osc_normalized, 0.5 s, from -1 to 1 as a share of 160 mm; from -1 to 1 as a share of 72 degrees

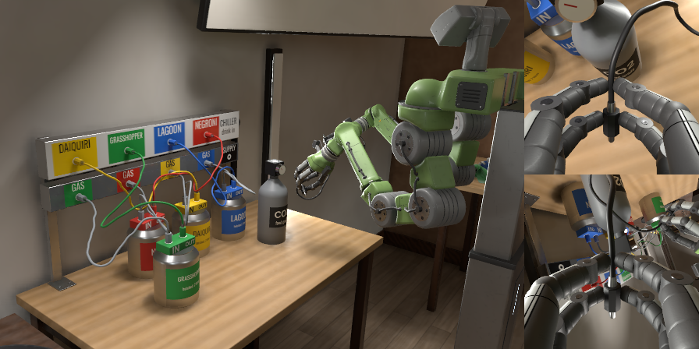R 585 -241 344, 35 84 -41, -83 48 29, 3, tips 18 -8 147, 18 11 147, -18 14 145, -18 -14 146. L 534 26 258, 62 -1 -79, -39 -87 -30, 3, tips 19 8 148, 18 -11 148, -18 -14 146, -18 14 146. Base. Camera -325 1414 767, 57 -77 -28, -79 -61 4

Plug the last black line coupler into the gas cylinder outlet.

[0.154, -0.283, 0.284, 0.012, 0.154, -0.150, 1.00, 0.000, 0.000, 0.000, 0.000, 0.000, 0.000, 0.000, 0.000, 0.000, 0.000, 0.000, 0.000, 0.231, -0.033, 0.601, -0.172, -0.387, 0.140, 1.00, 0.000, 0.000, 0.000, 0.000, 0.000, 0.000, 0.000, 0.000, 0.000, 0.000, 0.000, 0.000, 0.000, 0.000, 0.000]
